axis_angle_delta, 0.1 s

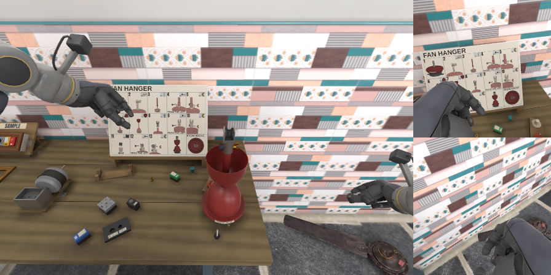R 470 -420 916, 37 50 -78, 60 -77 -21, 9, tips 17 30 107, 18 65 108, 7 43 74, -10 40 66, -22 39 59. L 541 205 1136, 9 -52 -85, -98 -17 0, 25, tips 15 -19 124, 15 -75 125, 6 -43 74, -10 -41 66, -21 -39 59. Base. Head 0 36. Camera 120 0 1381, 81 0 -59, 0 -100 0

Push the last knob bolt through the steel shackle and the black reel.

right position: 0.0 -0.1 0.0; gripper: 0.9; thumb: 0.0 0.0 0.0; middle: 0.0 0.0 0.0; ring: 0.0 0.0 0.0; little: 0.0 0.0 0.0
left position: 0.0 -0.1 0.0; gripper: 2.5; thumb: 0.0 0.0 0.0; index: 0.0 0.1 0.0; middle: 0.0 0.0 0.0; ring: 0.0 0.0 0.0; little: 0.0 0.0 -0.1
base: 0.0 0.3 0.0
